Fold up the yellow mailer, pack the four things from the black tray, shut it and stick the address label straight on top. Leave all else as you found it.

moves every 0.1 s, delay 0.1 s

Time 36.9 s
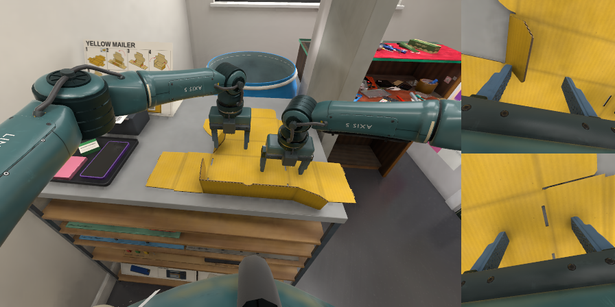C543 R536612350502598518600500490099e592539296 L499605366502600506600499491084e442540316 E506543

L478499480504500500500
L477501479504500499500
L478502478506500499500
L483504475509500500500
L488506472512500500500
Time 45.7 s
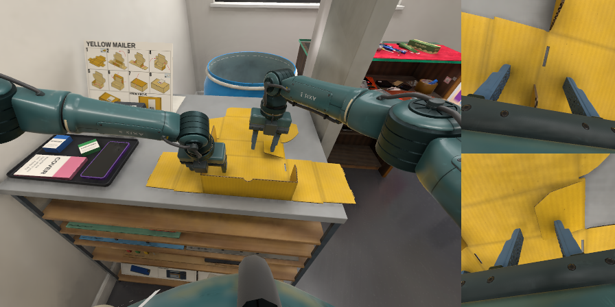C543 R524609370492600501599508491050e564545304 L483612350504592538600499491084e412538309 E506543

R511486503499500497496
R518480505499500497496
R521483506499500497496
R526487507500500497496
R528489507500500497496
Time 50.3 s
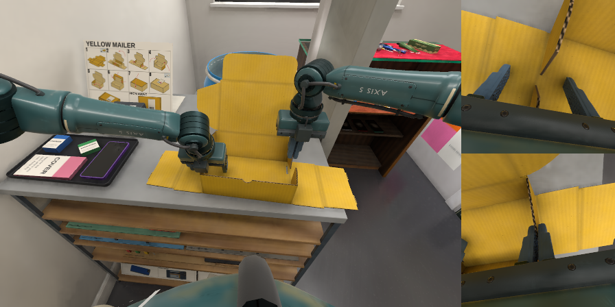C543 R540599348500600502599500490004e593534295 L484612350505592539599499489085e412538309 E506543

R498522492
R499522498
R500522502
R500519504
R499518505
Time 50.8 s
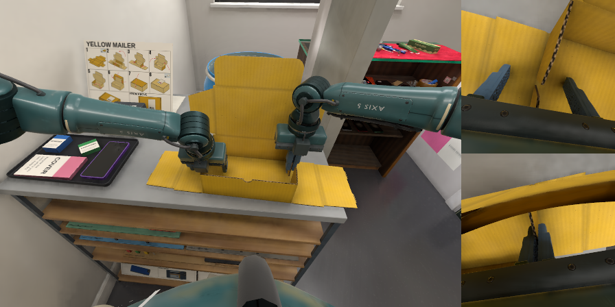C543 R540605346500600501599500490003e594537295 L484612351504592539600499491085e412538310 E506543

R499511505
R500504505
hold
hold
hold
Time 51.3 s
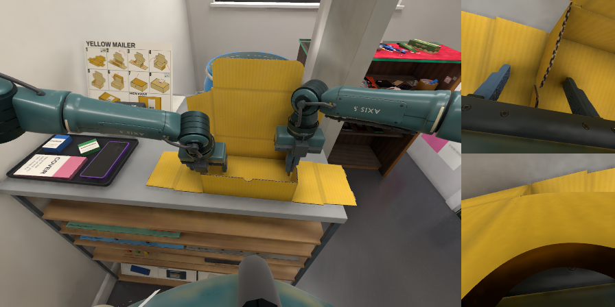C543 R540607346500600499600500490003e593538296 L484612351504592539600499492085e412538309 E506543

R499502503501499500490 L500507501501502501500
L502502502501503501460
L503500503502503500460
L503499504502501500460
L501499503502500500460
L501499502501500500460
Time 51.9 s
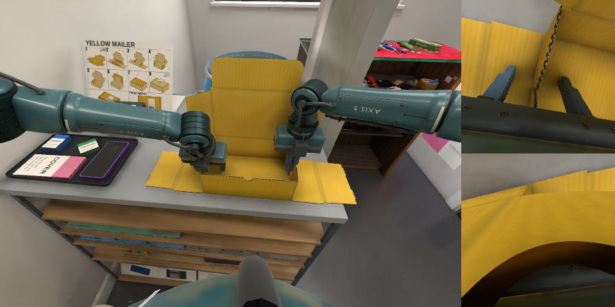C544 R540607347500600500600500491002e593538295 L485611351505591541599500489061e413538309 E506543

L500500500500500500463
L500500500500500500460
L500500500500500500461
hold
hold
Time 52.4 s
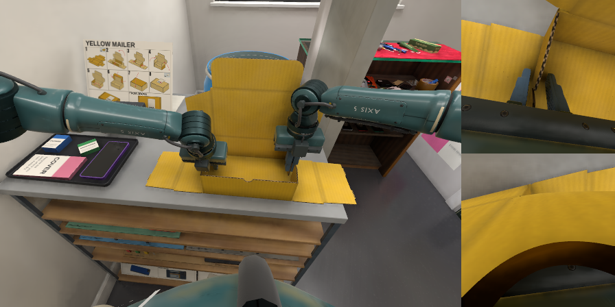C544 R540607347500600500600500491002e593538295 L485611351505591541599500489016e413538309 E506543

hold
hold
R500502501500500500512 L501502500
L501504500
R500499500 L501507500
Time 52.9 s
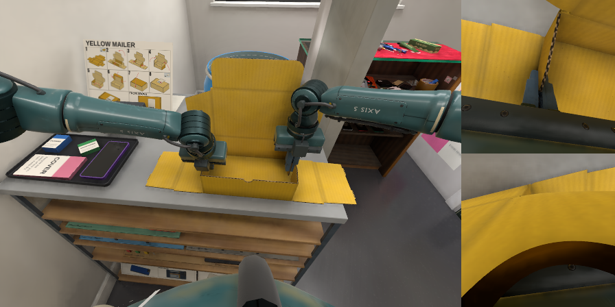C544 R540607347500600500600500491003e593538295 L485611351505591541599499489003e413538309 E506543

R500483498 L500509500
R501467497 L500512500
R503460495
R506463491501500501486
R514473481505501504500
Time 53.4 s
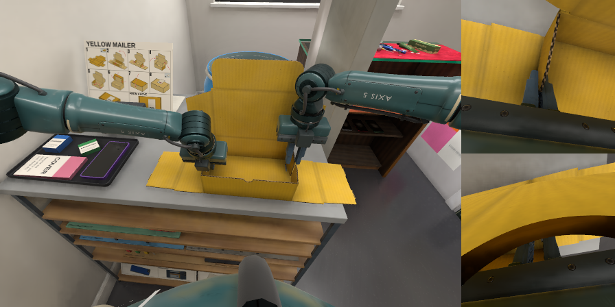C543 R541594345500600501600500491014e597532293 L485611352505591541599499489003e413538310 E506543

R524487470509502508500e548493462
R529496464512503510500
R527501462513503511500
R519510464513503511500 L499512500500500498500
R511519466514503512500 L499512500500500496500
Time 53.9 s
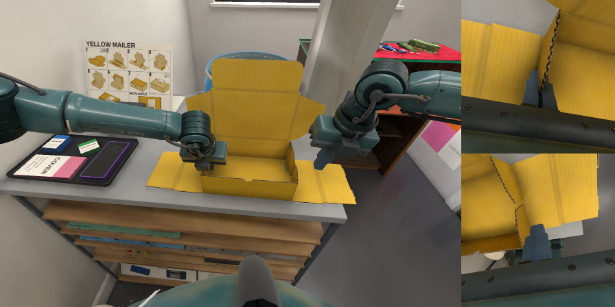C543 R552589330487598518598515488000e618531274 L485611352505591541599499489003e413538310 E506543

R505525468514503512500 L500512500499501494500
R502527472514504512500 L500512500499501493500
R501529484514505510500 L500512500499500492500
R501530496514505508500 L500512500499500493500
R501527505512505506500
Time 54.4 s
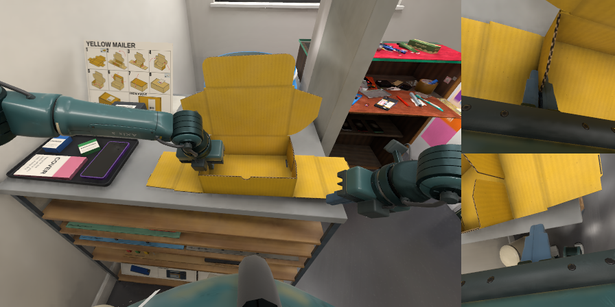C543 R555601315471585544592537489000e631542248 L485611352514591540599490489003e408539308 E506543

R501522510510505504500
R502512517509504502500 L501512500
R502504520507503501500
R502494516505502503500
R500488507502501505500
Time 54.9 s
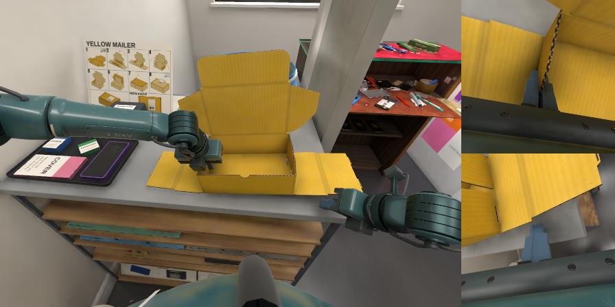C543 R556610321469574560588546490000e632547246 L484611352516590540599487489003e407540307 E506543

R499484503501500507500 L501512500500501502500
R497483503501500508500 L501512500501501506500
R494483503501500510500 L500512500501500509500
R491484503501499511500 L500512500501500511500
R488488504500499511500 L499513499500500511500
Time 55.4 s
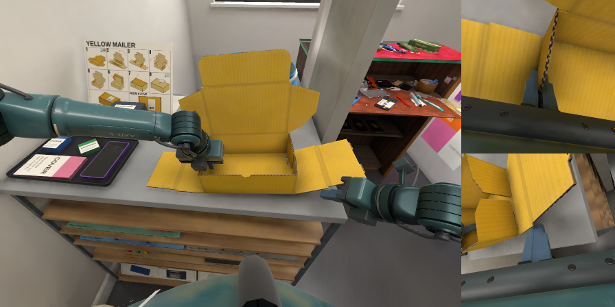C543 R555602322461568562582557490000e633546242 L485611352513590541599491489003e409539308 E506543

R487491505499498509500 L499513499500500511500
R490496503499498506500 L499512499500501508500
R496498502
hold
hold
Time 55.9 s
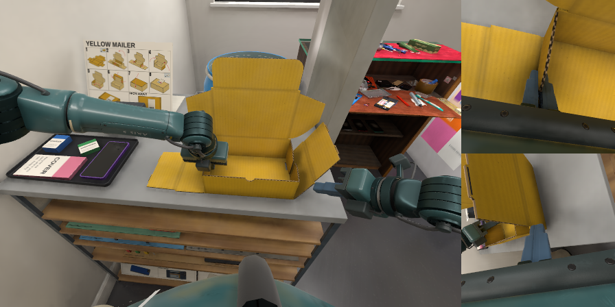C544 R550598324451562561574567492000e632546243 L485611352504591542599501489003e414538310 E506543

R499499505495496500514e499491509
R497496509491491501540
R496493513490488501540
R496493513490488501540
R495494511490490501535
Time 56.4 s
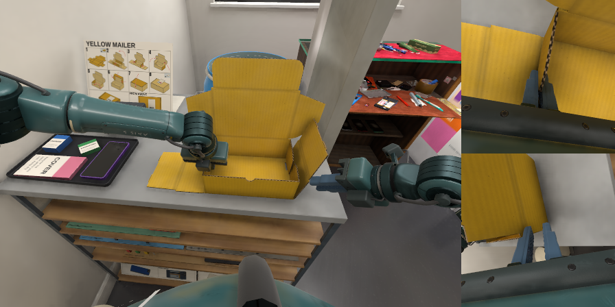C543 R549596327444568547575566493025e631541250 L485612352504591542599501489003e414538310 E506543

R493494510492492501500
R492495508494494501500
R492496507494495501500
R491497507494496501500
R491497508495496501500
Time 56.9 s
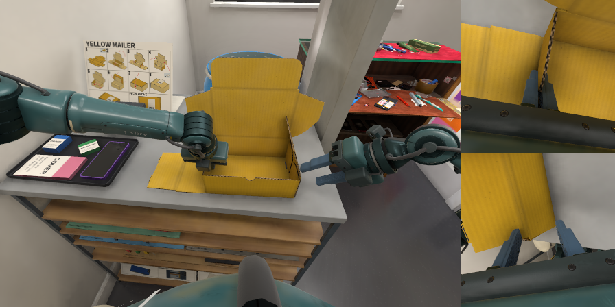C543 R546594330438572531574566494055e628540257 L485612352504591542599501489003e413538310 E506543

R491498508495496501500
R490498508494496500505
R489499509494495500500
R488500511494495500505
R488503513494495499500
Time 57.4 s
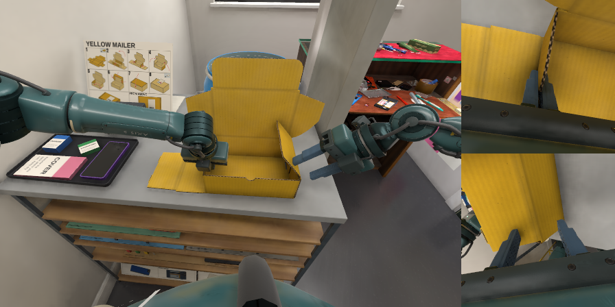C543 R542592333435574519574567494059e624540265 L485612352504591542599501489003e414538310 E506543

R489504515494496498500
R490504516494497496500e482495525 Le503503501
R491505516495498494500e481494524
R493506514500499490500e484488518
R496508509505501485495 Le505502502
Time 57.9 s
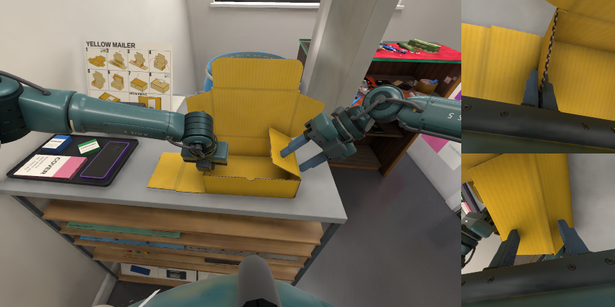C543 R536592340438578506578563494062e616539277 L485612352504591542599501489003e414538310 E506543

R498508507508502482500e488479510
R498508508509502482500e486481511
R499510510509502482500e484484512
R499511511510503482494
R500513511511504483500
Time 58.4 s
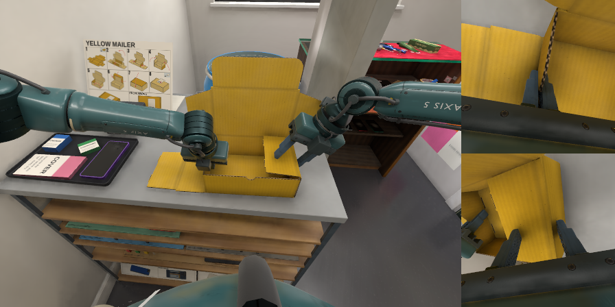C543 R536595344466592519594535498053e607527284 L485611352503591542599501490003e414538310 E506543

R500514513511504484493
R501515514512504485500
R501516516513504485500 L499511499
R503519517514505487500
R504521518515505489490
